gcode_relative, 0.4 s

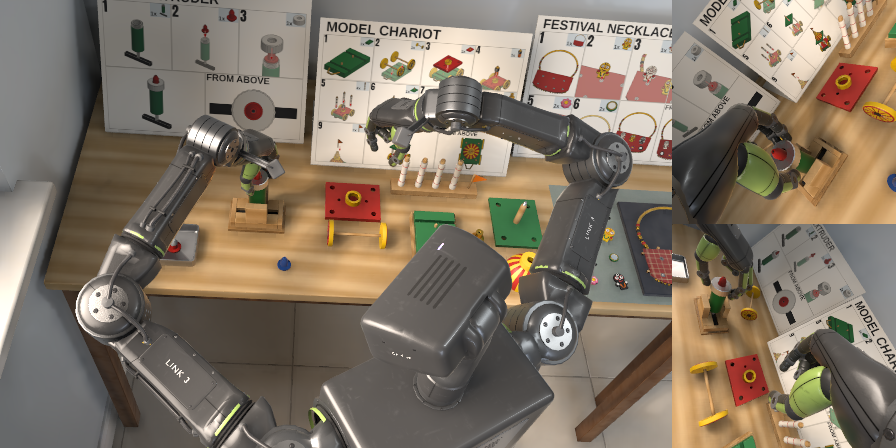R 448 -185 200, 0 1 -100, 97 26 0, 17, tips 15 25 124, 15 69 125, 6 44 74, -9 40 66, -21 39 59. L 544 18 123, -1 -1 -100, -56 83 0, 38, tips 15 -21 124, 24 -73 125, 6 -74 125, -10 -43 56, -22 -42 51. Base. Camera -202 369 1132, 48 -35 -81, -49 -87 9

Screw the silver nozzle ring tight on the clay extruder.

T1 G91 G1 X0.0 Y0.3 Z0.1 A0.0 B0.0 C0.0 S16.6
T2 G91 G1 X-0.2 Y-0.5 Z1.7 A-0.1 B0.1 C23.5 S39.1
T2 M100 (ring) 0.1 1.3 1.2
T2 M100 (little) -0.4 0.5 1.0
